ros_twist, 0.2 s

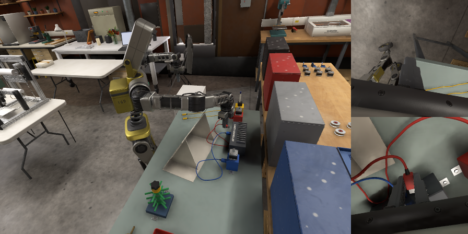R 541 -236 944, 1 -2 -100, 82 57 -1, 17. L 379 330 1062, 0 1 -100, 84 -55 0, 0. Base. Camera 73 -1121 1719, 13 81 -57, 97 -23 -10

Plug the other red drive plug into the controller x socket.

right_twist: {linear: {x: 0.010, y: 0.042, z: -0.039}, angular: {x: -0.01, y: 0.03, z: 0.90}}
right_gripper: {position: 0.000}
left_twist: {linear: {x: 0.000, y: 0.000, z: 0.000}, angular: {x: 0.00, y: 0.00, z: 0.00}}
left_gripper: {position: 0.000}
cmd_vel: {linear: {x: 0.000, y: 0.000}, angular: {z: 0.00}}
